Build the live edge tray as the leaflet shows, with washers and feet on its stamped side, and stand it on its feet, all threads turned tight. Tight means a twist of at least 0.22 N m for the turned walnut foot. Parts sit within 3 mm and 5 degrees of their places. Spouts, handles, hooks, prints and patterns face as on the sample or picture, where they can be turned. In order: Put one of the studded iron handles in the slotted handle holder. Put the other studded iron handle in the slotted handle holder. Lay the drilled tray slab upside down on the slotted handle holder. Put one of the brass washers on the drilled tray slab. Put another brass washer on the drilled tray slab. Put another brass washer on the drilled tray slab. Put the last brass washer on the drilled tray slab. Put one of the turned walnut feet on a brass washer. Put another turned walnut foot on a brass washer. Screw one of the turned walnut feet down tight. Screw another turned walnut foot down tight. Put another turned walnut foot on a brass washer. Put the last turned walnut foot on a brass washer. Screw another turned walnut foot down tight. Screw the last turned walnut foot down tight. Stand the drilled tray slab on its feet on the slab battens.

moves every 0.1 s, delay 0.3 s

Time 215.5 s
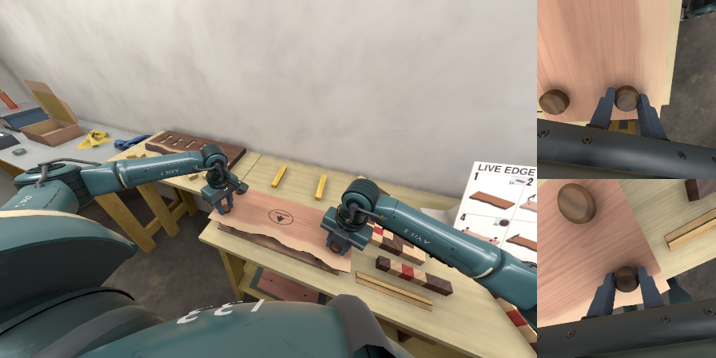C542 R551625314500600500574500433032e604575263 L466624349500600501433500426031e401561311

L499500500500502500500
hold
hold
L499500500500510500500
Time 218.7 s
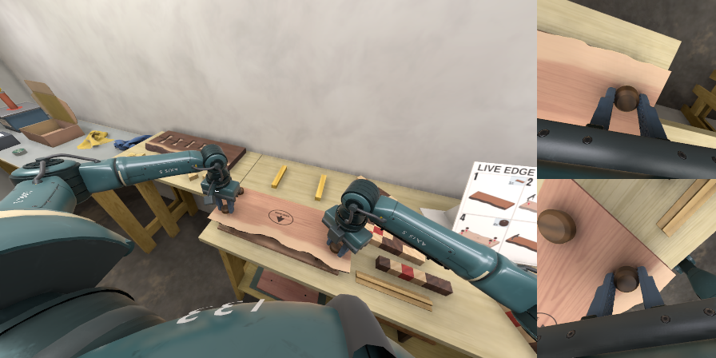C542 R551625314500600500550500414032e604577262 L466624349501600500405501532031e401559312

hold
R500500500
L500500500
hold
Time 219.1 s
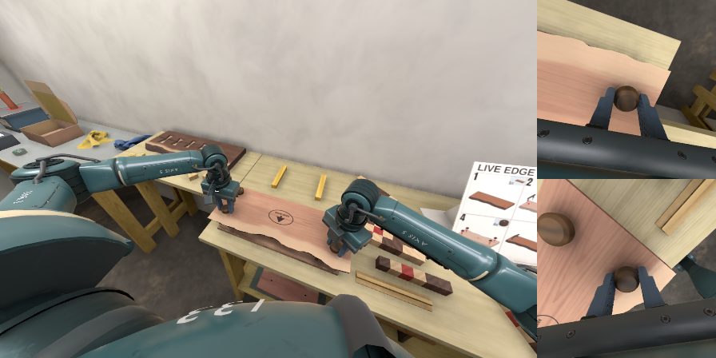C542 R551625314500600500549500413037e604577262 L466625349500600500405500532036e401559312

R500496500 L500496500
R500490500500499500500 L500491500
R502483500501498500500 L501484500500498499500
R505478499503495500500 L501479498500496497500
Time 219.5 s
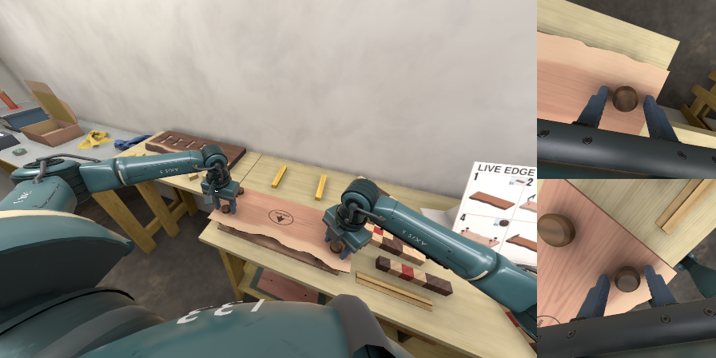C542 R551625314500600500548500412050e604577262 L466625349500600500405500532050e401559312

R513475498506490500500 L501476493501490495500
R522474497509486499500 L501477488501482492500
R533478494512482499500 L501483479500475488500
R543484492513479498500 L500491471500469485500
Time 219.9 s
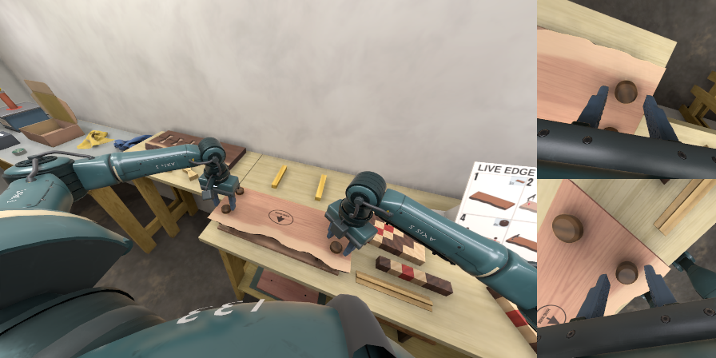C542 R552618314500600502551502414050e606574262 L466618348502600500405502530050e400557311

R550488491512479497500 L500498467498465483500
R553492489511481497500 L500503466496465482500
R555495489511483496500 L500506471496469484500
R555497488511484496500 L500506478496475487500
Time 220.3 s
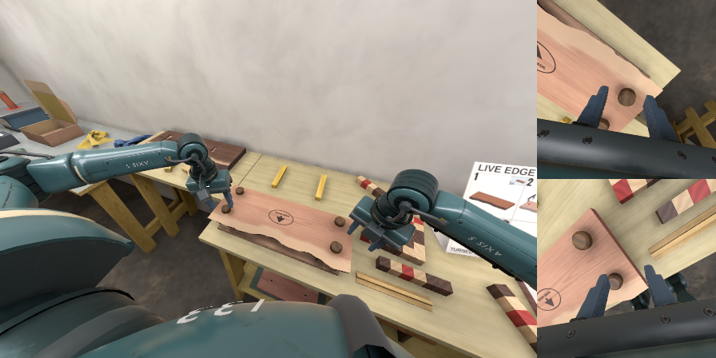C542 R566609312500598519572513432050e619568249 L466611340518598505402518494050e390552302

R556498489511484495500 L501504487496483490500
R555499489511484493500 L501502494497489493500
R555499489513482492500 L500501497
R551499489514481491500
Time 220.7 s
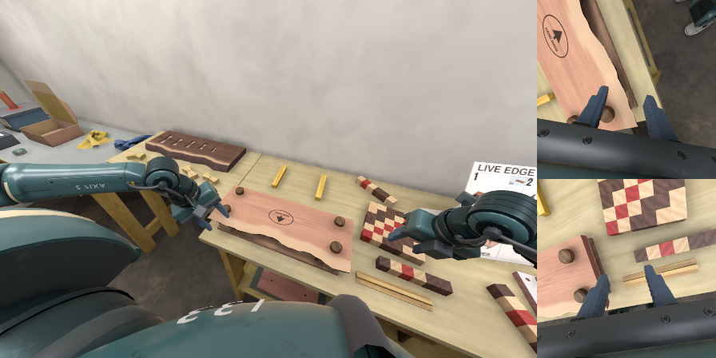C542 R590606307498593535588518457050e631561224 L466613327537592512422537450050e381543288

R544499491513482490500 L500500500500500500500
R534499494512484490500
R523499497510487492500
R513499498507491494500
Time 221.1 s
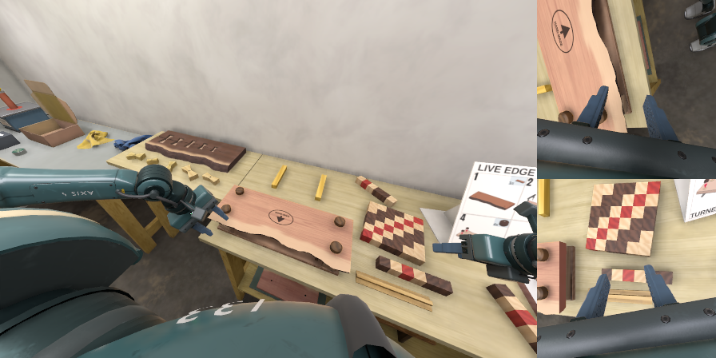C542 R614605302497585552598513485050e633552201 L466613325541590513430541442050e379541286

R506500499504496496500
hold
hold
hold
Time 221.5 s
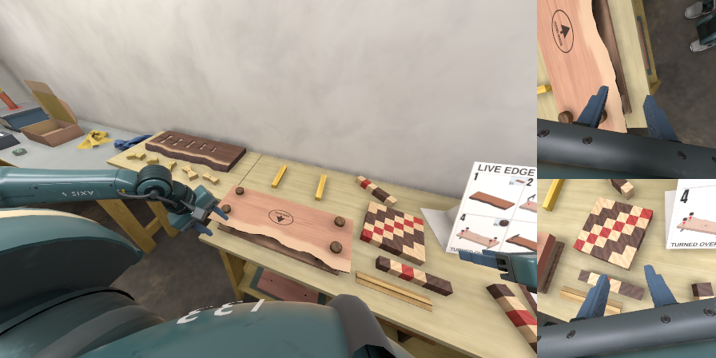C542 R625605300496577563600501506050e632547192 L466613325541590513430541441050e379541286

L501500501500500499500
L503501501501500497500
L506502502503501495500
L510502503504502493500
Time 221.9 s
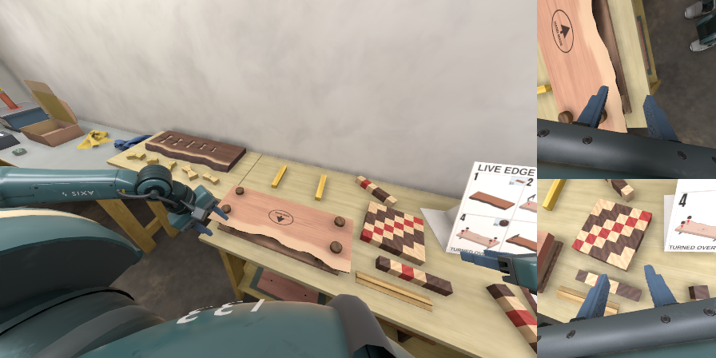C542 R625605300496577564600500506050e631547191 L466613325541590513430541441050e379541286

L512501503505502490500
L514501503507503488500
L515499504509503487500
Re499500500 L516497503510503485500e498504496
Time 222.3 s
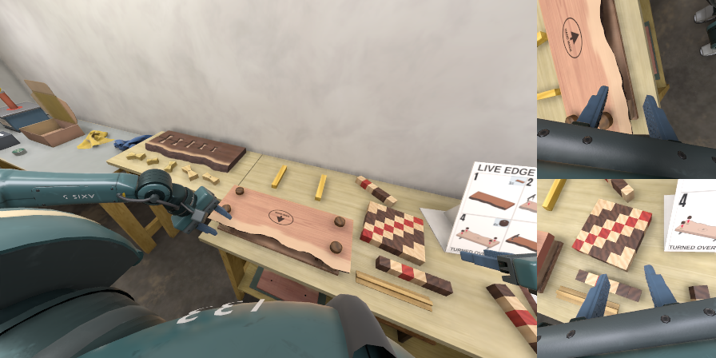C542 R625605300496577564600500506050e631547191 L470614326550585516433549445050e379541286

L515495502510502484500
R500499500 L513492502512502483500
L511490500512502482500
L509488499513501482500
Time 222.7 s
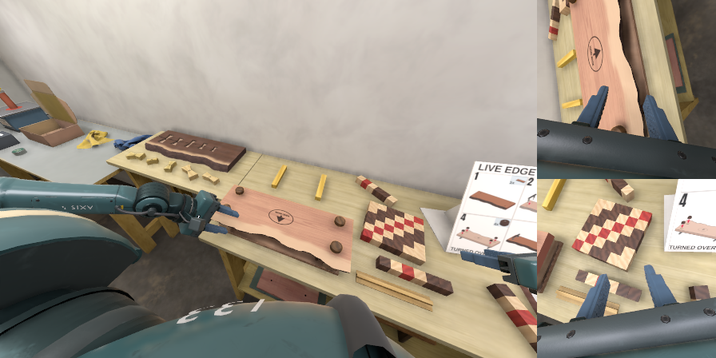C542 R625604300496577564600500506050e631546191 L477612328567570524444570455050e379541285

L505486497513500483500
L502484496513500484500
L500483494512500484500
L498483494511499485500
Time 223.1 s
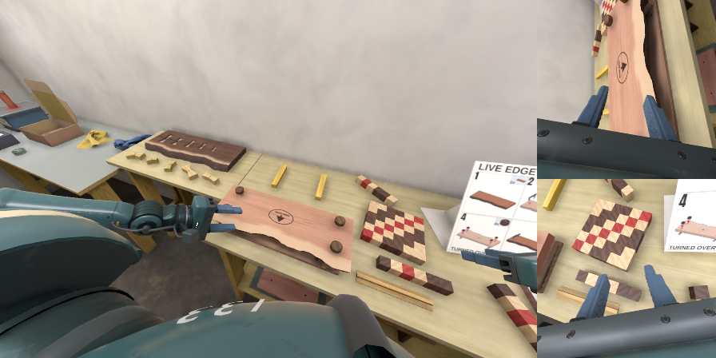C542 R625604300496577564600500506050e632546191 L481608328583544533465589471050e379541284

L496484494510498487500
L495486493509498489500
L495488494507498491500
L495491496505499493500
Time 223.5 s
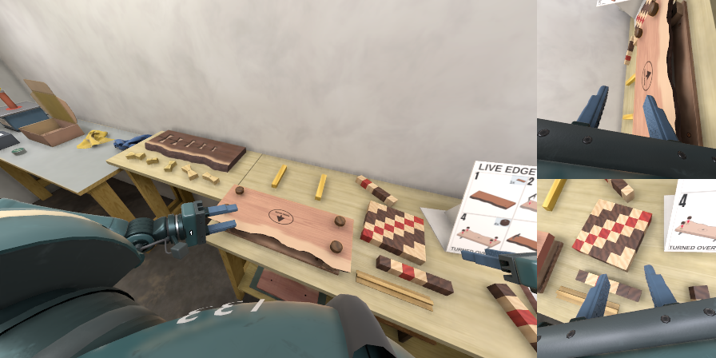C542 R625604300496577564600500506050e632546191 L480600325590517540487598488050e378541283

L497493497504499495500
Le499501497
L500499499
hold
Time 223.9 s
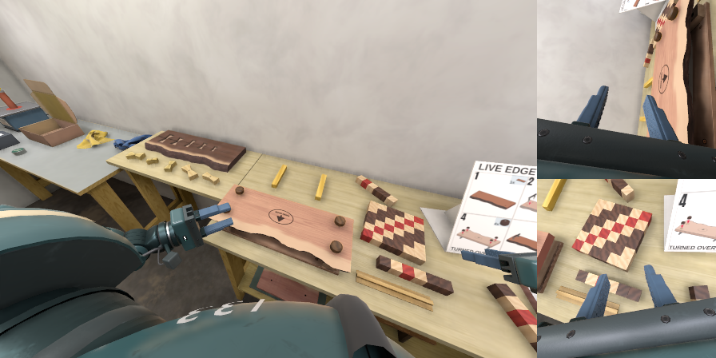C542 R625604300496577564600500506050e632546191 L478596323590502543500600497050e378541283

hold
hold
L502506499
L505514498500498500500
L509524496500496500500
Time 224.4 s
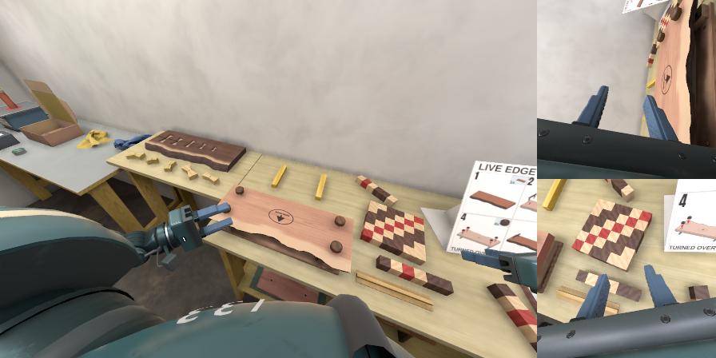C542 R625604300496577564600500506050e632546191 L478595323590500544501600498050e378541283

L512532495500495500500
L514537493500495500500
L515539493500494501500
L516539493500494501500
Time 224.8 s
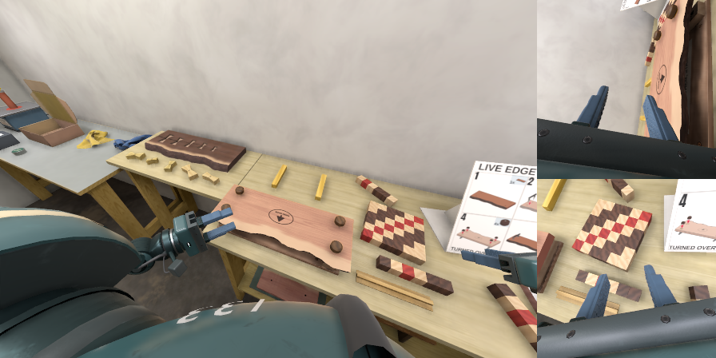C542 R625604300496577564600500506050e632546191 L480601322589500547501600498050e380547287

L516537495500494500500
L516530500500492500500
L517521505500490501500
L519511511500488501500e521526507
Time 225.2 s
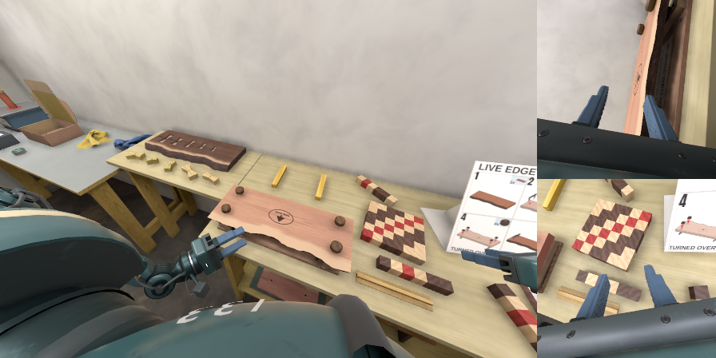C542 R625604300496577564600500506050e632546191 L487618319584500554501600498050e388564296

L519503516500487500500e521522507
L519500517500486500500
L519500517500485500500
L518500517500486500500
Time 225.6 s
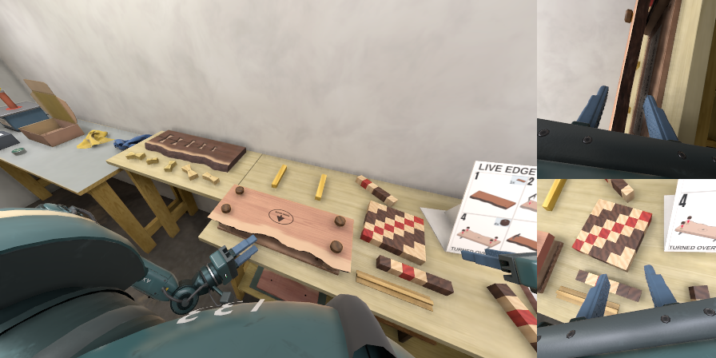C542 R625604300496577564600500506050e632546192 L495627321575500566501600499050e398578299

L518500517500486500500
L518500516500486500500
L516500514500488500500
L512500511500491500500
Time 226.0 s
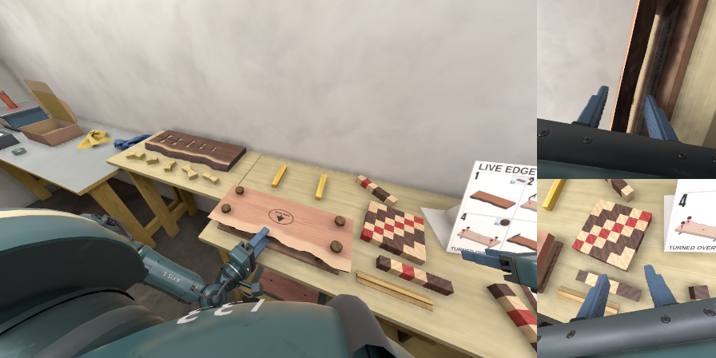C542 R625604300496577564600500506050e632546191 L503628329559500581502600499050e408588300

L507500507500494500500
L504500503
hold
hold
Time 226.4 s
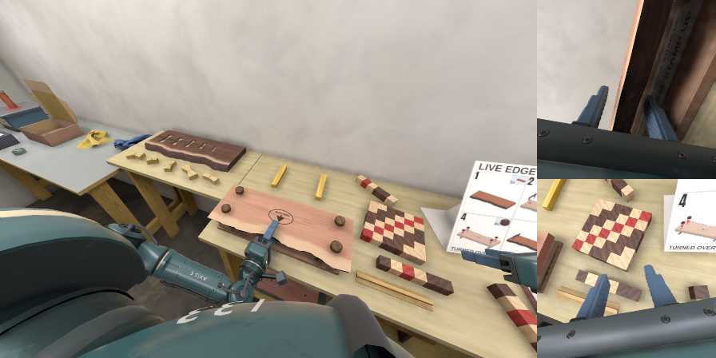C542 R625604300496577564600500506050e631546191 L510628335544500590502600499050e419596300

hold
L500499501e503495507
Le508490516
L500500501e512488520
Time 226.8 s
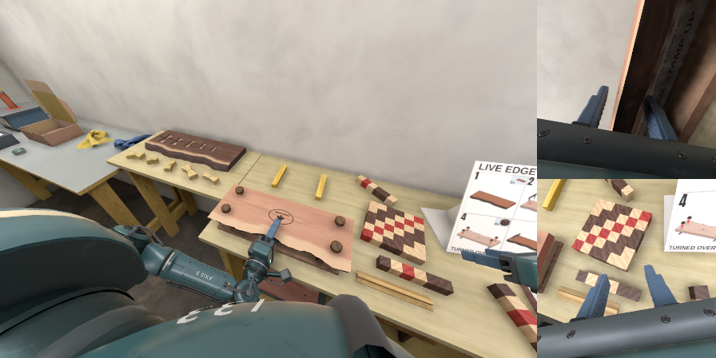C542 R625604300496577564600500506050e632546191 L511628336541500591502600499050e420597300

Le513488520
L499499501e514487519
Le516487519
L500500500500499500500e517488517
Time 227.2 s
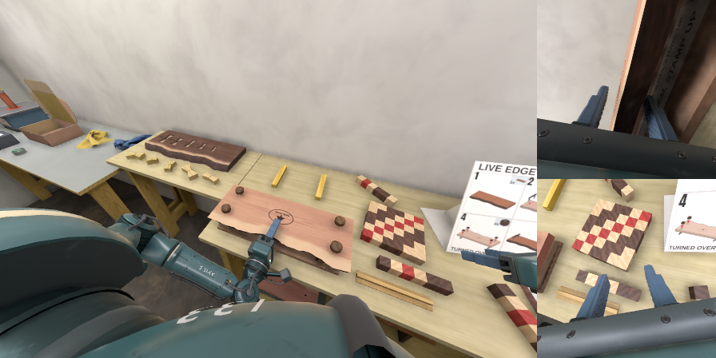C542 R625604300496577564600500506050e632546191 L511628336542500591502600499050e423594305

L500500501e512492510
hold
hold
hold
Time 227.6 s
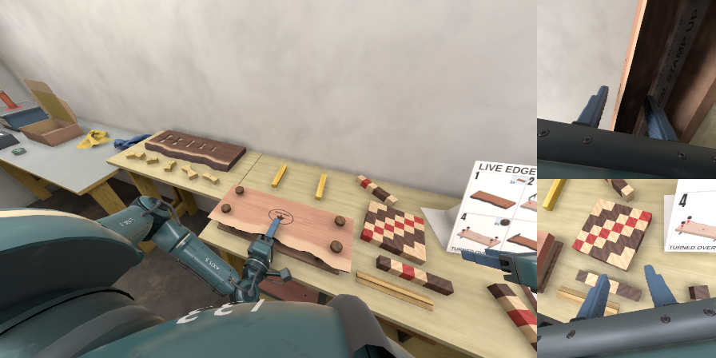C542 R625604300496577564600500506050e631546191 L511628336541500591502600499050e430588313

L500500500500500500460
L500500500500500500460
L500500500500500500460
L500500500500500500460
L500500500500500500467
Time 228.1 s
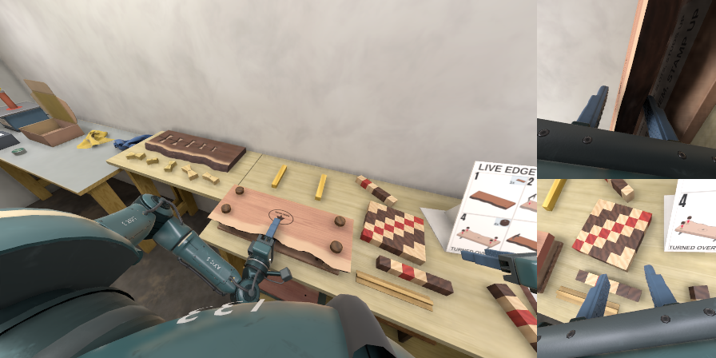C542 R625604300496577564600500506050e631546191 L511628336541500591502600499050e431587314

hold
hold
hold
hold
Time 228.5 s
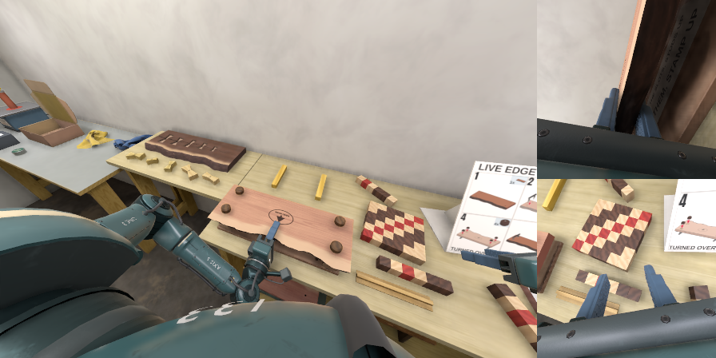C542 R625604300496577564600500506050e631546191 L511628336541501591502600498022e431587314

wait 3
L500498500
hold
hold
L500494500
L500489500
L500480500
L500471500503500498500
L501461502502500495500
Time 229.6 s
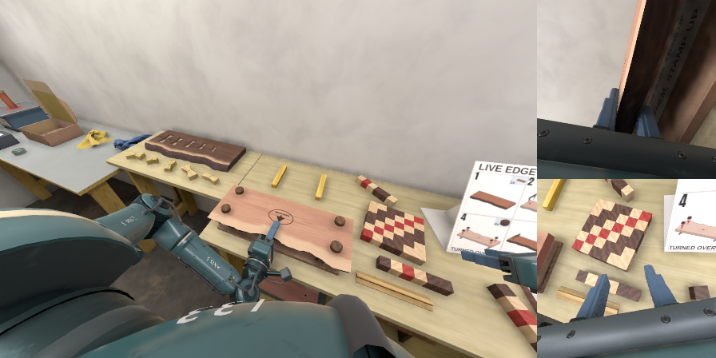C542 R625604300496577564600500506050e631546191 L511628336541502591501600497022e431587314

L503455505500500492500
L505452509499499488500
L505454511497499486500e495483508
L505455512496500484500e495483507
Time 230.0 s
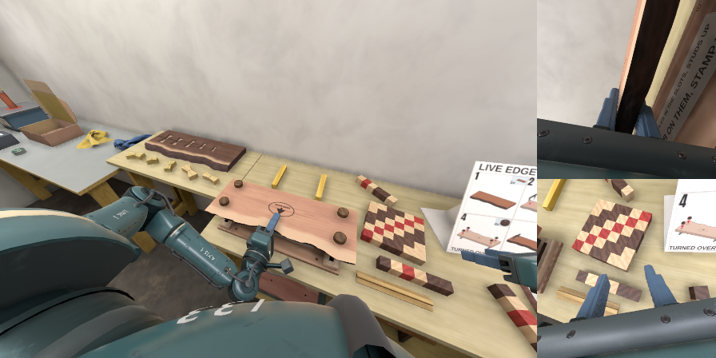C542 R625604300496577564600500506050e632546191 L511615336541503591504600494022e427583316

L506457512497500483500e495486505
L505459513497499482500e497489504
L506461513496499482500e498490504
L506463513496500483500e498490503
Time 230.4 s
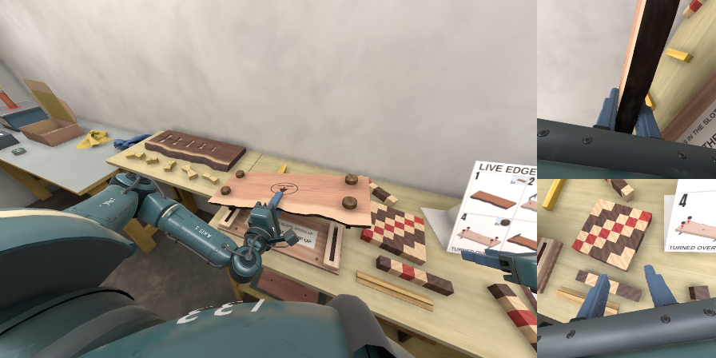C542 R625604300496577564600500506050e631546191 L513597341541504591525595484022e424575319

L506464513496500483500e499490503
L505466513496499482500e500491504
L505469513496499482500e501494503
L506472513497499482500e502497502
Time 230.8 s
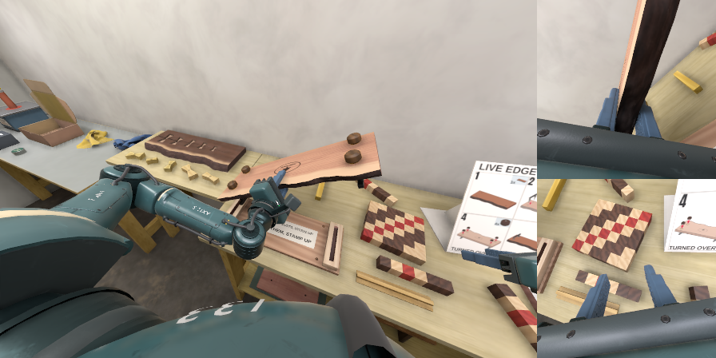C542 R625604300496577564600500506050e631546191 L515582347541504591549583474022e422570321

L505477513497499482500e502499501
L506483512496500483500e502500501
L505489512495499483500e502503500
L505492512496499483500e503505499
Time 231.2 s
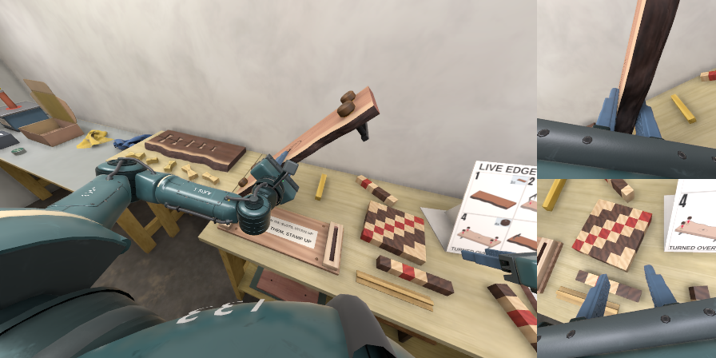C542 R625604300496577564600500506050e631546191 L518571353540504592569564467022e423567322

L505495512496499483500e503505499
L505496512496499483500e503506499
L505494512496499482500e504507499
L505496512495499483500e504507499
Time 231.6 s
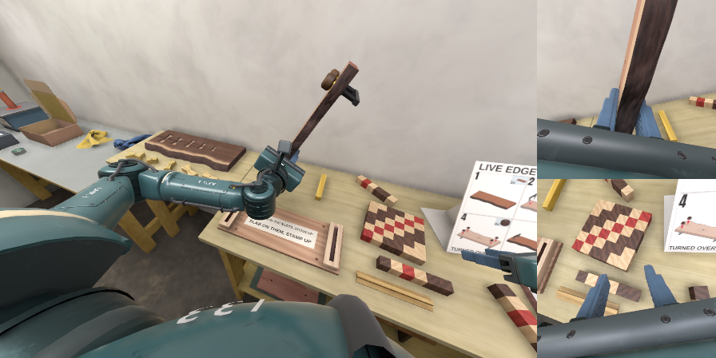C542 R625604300496577564600500506050e631546191 L520568359540505592583540462022e424568322

L505495512496499483500e504506499
L505495512496499483500
L505496511496499483500
L505495511496499483500
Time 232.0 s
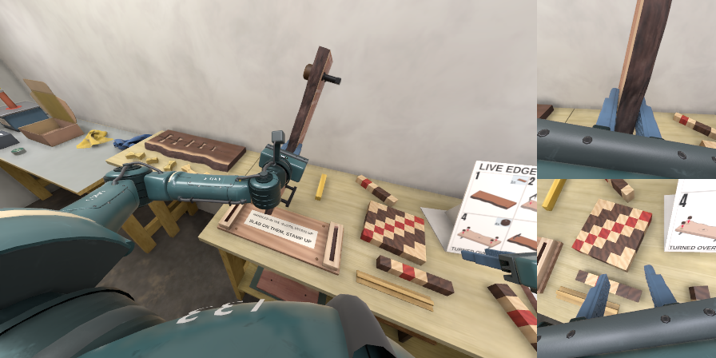C542 R625604300496577564600500506050e631546191 L523568365540505592591512460022e426571322

L505496512496499483500
L505494512496499482500
L505495512496499482500
L505496512496499482500
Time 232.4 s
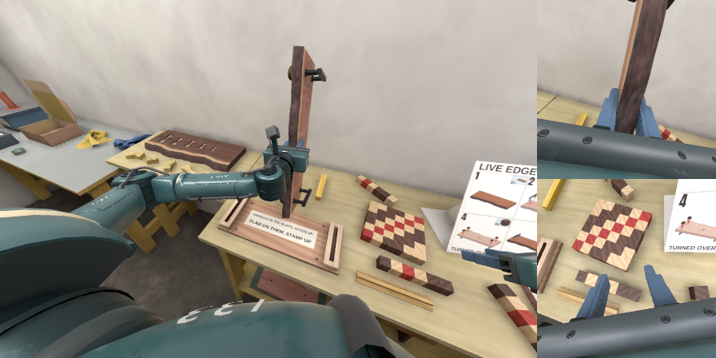C542 R625604300496577564600500506050e631546191 L525568371539505592591484463022e428574321

L505498511495500482500
L505500511495500482500
L505504511496499482500
L505509511496499483500
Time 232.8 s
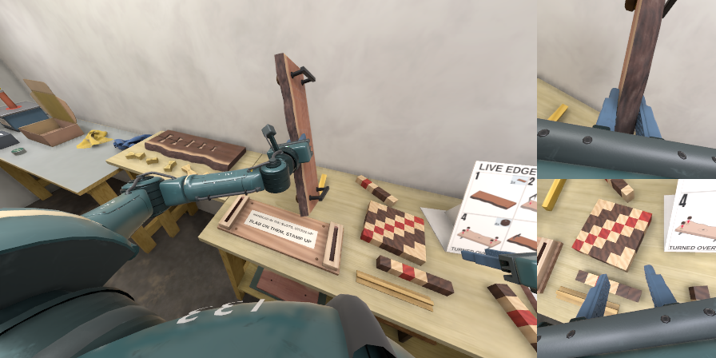C542 R625604300496577564600500506050e631546191 L527569377538506592584457468022e432578320

L505513511495499482500
L505518511495499482500
L506521511495499482500
L506524511495500482500
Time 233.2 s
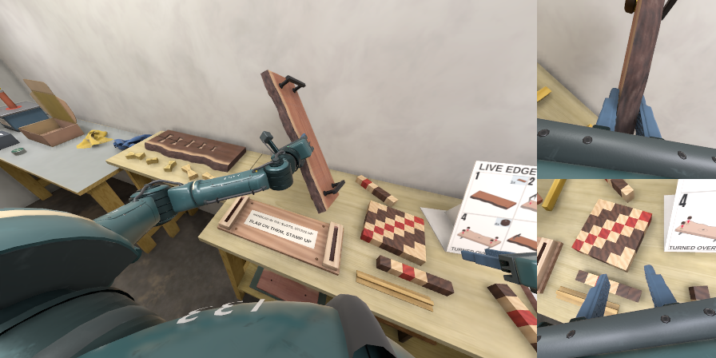C542 R625604300496577564600500506050e631546191 L530573383538506592570433475022e435582318

L505525510495500482500
L505527510495499483500
L506528510495499482500
L506528511495500481500e515513489
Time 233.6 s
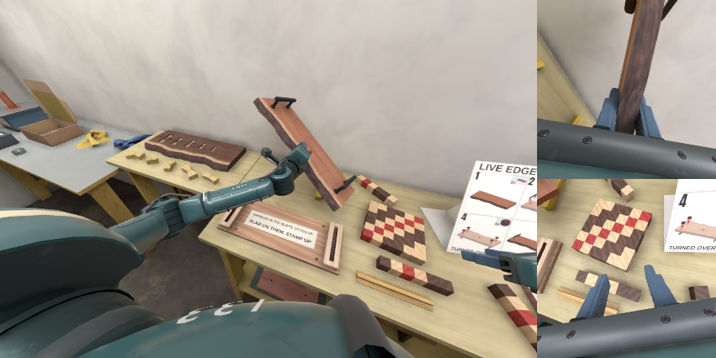C542 R625604300496577564600500506050e631546191 L532585389538506592550415485022e440590314

L506528511495500482500e516511489
L505528510495499483500e518511489
L505528508495499484500e519510490
L504526506495499487500e516507493
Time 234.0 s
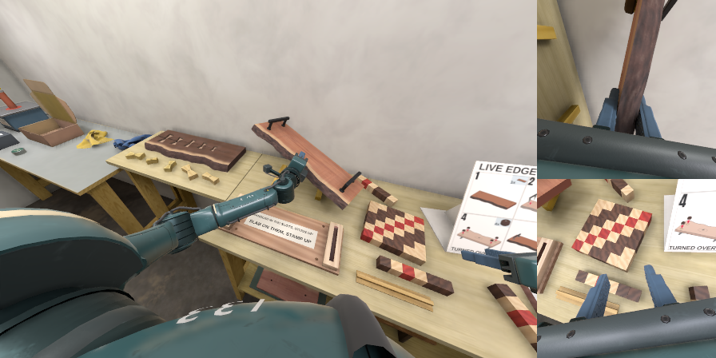C542 R625604300496577564600500506050e631546191 L534600395538507592527404496022e446596309

L503524504495499491500
L502522501496499496500
L501520499496500498500
L500516499497500499500
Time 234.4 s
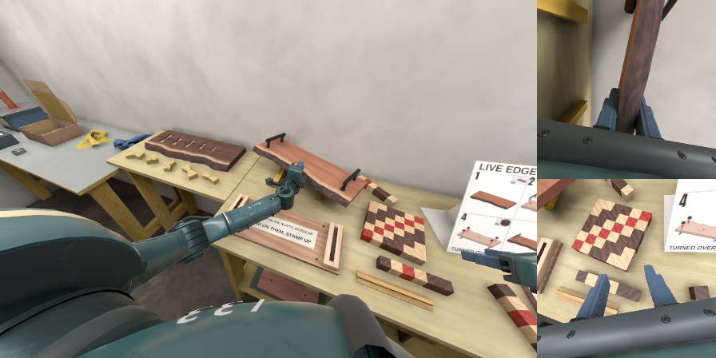C542 R625604300496577564600500506050e631546191 L536615399538510592508401508022e454600305

L500512499498500499500
L500507498
L500503498
L499500498
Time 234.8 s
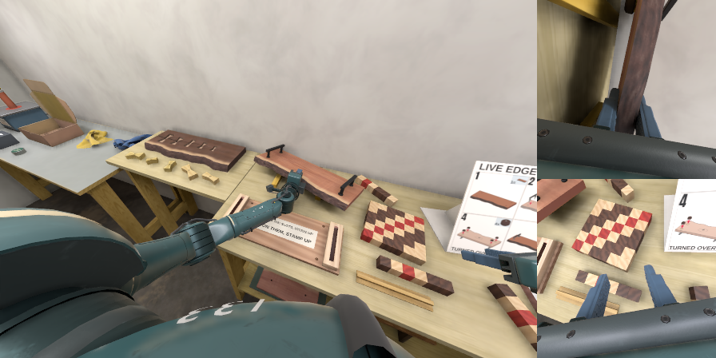C542 R625604300496577564600500506050e631546191 L537626400537518591508402517022e457600304

L500497499
L500496499503500497500
hold
hold
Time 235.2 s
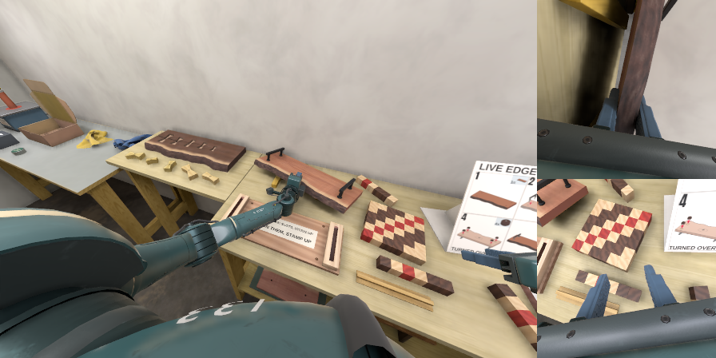C542 R625604300496577564600500506050e631546191 L537629399537519591508402517022e459601304

hold
hold
hold
L500493498
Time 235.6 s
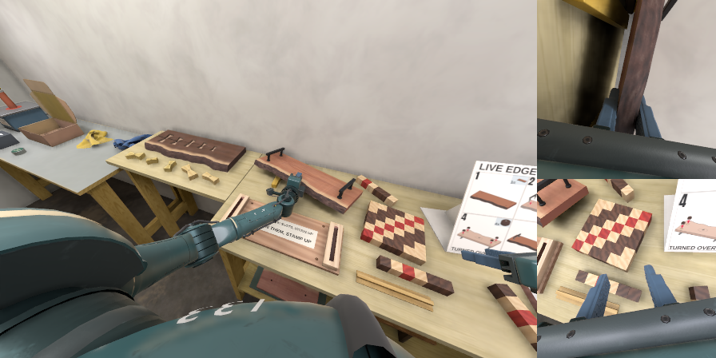C542 R625604300496577564600500506050e631546191 L537629400537518591507402517022e459601303

L499492497
hold
hold
hold
L500494499503500497500
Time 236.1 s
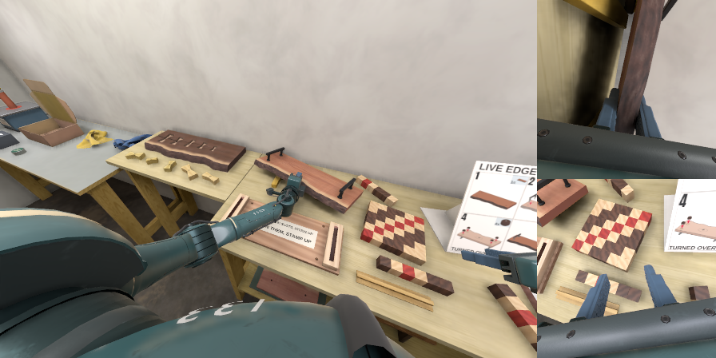C542 R625604300496577564600500506050e631546191 L537629399537518591507402517022e459601303

L501496499503500499510
L501496498503500499509
L500496498504500498518
L499496499504500497500
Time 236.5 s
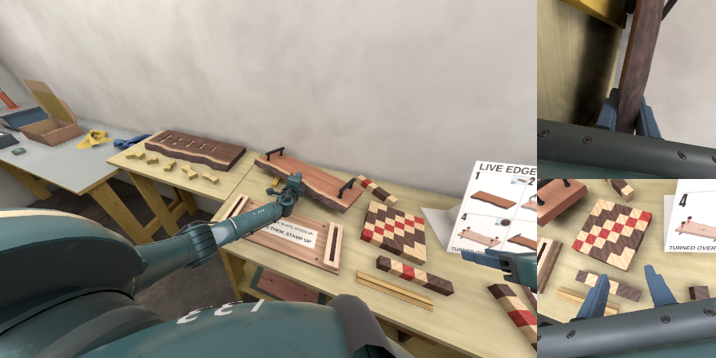C542 R625604300496577564600500506050e631546191 L536629399537517591507401516022e459601303

L499497499503500498527
L500496499503500498500
L500498499503500498516
L500498499503500499500
